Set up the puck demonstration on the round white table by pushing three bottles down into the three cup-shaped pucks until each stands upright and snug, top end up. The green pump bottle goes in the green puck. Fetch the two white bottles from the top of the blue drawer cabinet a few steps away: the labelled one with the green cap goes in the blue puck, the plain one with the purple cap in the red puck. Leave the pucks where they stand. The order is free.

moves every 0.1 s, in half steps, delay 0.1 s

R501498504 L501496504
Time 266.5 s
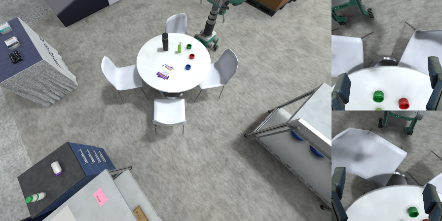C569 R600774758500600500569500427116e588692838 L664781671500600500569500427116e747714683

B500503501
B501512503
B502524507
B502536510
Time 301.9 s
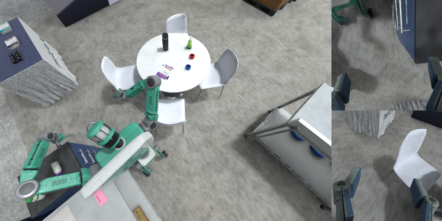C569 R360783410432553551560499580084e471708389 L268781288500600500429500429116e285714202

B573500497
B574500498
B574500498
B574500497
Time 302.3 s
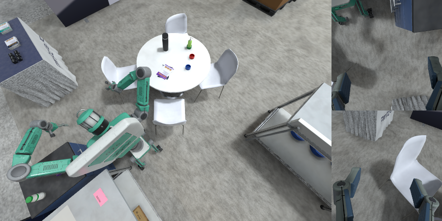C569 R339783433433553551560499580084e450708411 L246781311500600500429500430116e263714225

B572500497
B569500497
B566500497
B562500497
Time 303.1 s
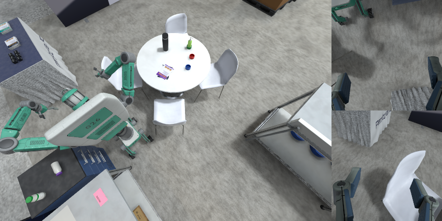C569 R304783472433553552562499579084e413708449 L209781352500600500428500431116e224714266

B532500499
B525500499
B518500499
B510500500
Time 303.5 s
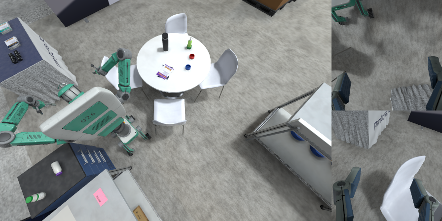C569 R296783481434553553562499579084e404708459 L200781361500600500427500431116e214714277

B503500502
B500500509
B500500521
B501500533
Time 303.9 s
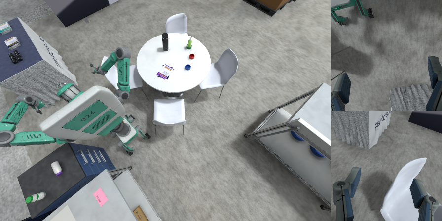C569 R293783482433553551560500580084e401708462 L199781360500600500429500430116e212714278

B501500543
B502500553
B502500562
B502500569
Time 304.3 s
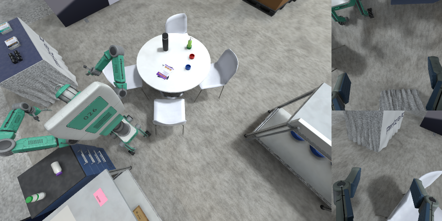C569 R273783475426553542549500587084e386708469 L197781341500600500439500421116e221714264

B503500575
B503500579
B503500581
B503500580
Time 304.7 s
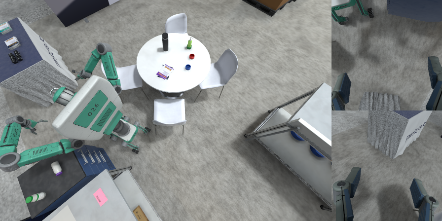C569 R244783458419553525529499596084e356708477 L200781311500600500458500409116e239714241

B503500578
B503500575
B502500569
B502500562
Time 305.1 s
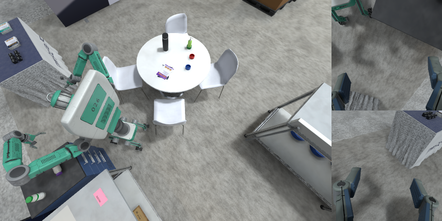C569 R220783435416553506506499600084e324708478 L209781282500600500479500402116e264714222

B502500553
B502500543
B501500532
B501500521
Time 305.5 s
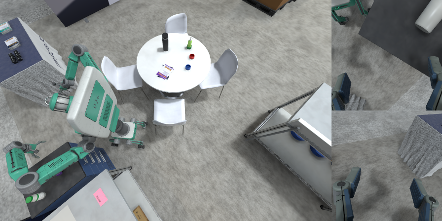C569 R207783417416553494492499600084e302708475 L219781264500600500494500400116e283714212

B500500510
B501501507
B502502513
B503504524
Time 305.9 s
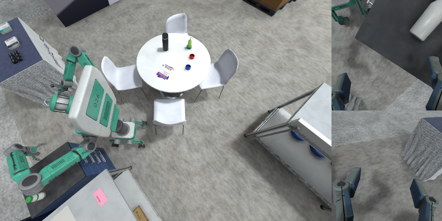C569 R204783412416553490488500599084e296708473 L222781260500600500497500400116e289714210

B504506535
B505508545
B506509554
B507510562
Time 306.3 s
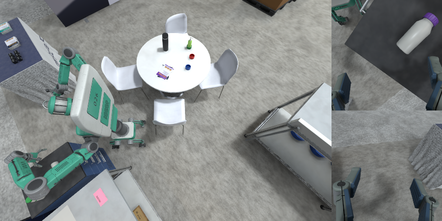C569 R195783395418553481477500597084e282708466 L230781245500600500508500400116e300714204

B508510569
B508511575
B508512579
B509513581
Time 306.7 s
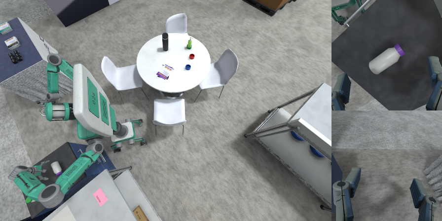C569 R185783360423553464458500591084e256708449 L249781221500600500529500404116e325714195

B509513582
B509513582
B509513580
B508512577
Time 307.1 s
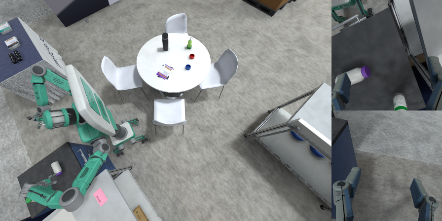C569 R181783318434553447437499578084e229708422 L277781198500600500551500414116e357714192

B508511572
B507510566
B507509559
B506508551
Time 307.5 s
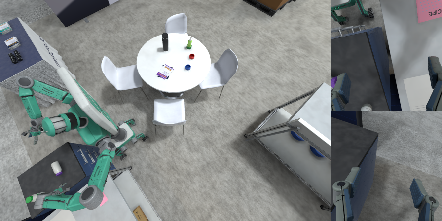C569 R187783282446553435423499563084e212708393 L305781185500600500567500426116e386714195

B505507541
B503505531
B502503521
hold
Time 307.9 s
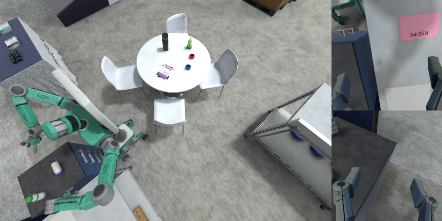C569 R193783263454553429416499554084e204708374 L321781180500600500575501434116e402714200

hold
hold
hold
hold
